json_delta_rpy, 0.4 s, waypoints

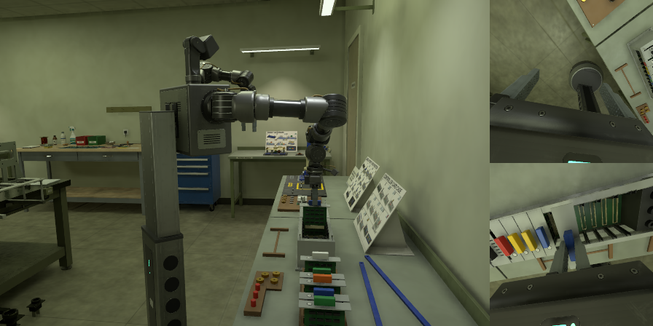R 474 -270 198, 0 0 -100, -62 -78 0, 13. L 520 362 478, 0 0 -100, 0 -100 0, 110. Base. Camera -549 -1491 605, 48 86 -15, 87 -49 -2

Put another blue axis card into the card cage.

{"right": {"position": {"x": -0.2, "y": 0.0, "z": -56.7}, "rotation": {"roll": 0.0, "pitch": -0.2, "yaw": 0.0}, "grip": 0.00}, "left": {"position": {"x": 0.0, "y": -0.3, "z": 0.1}}}
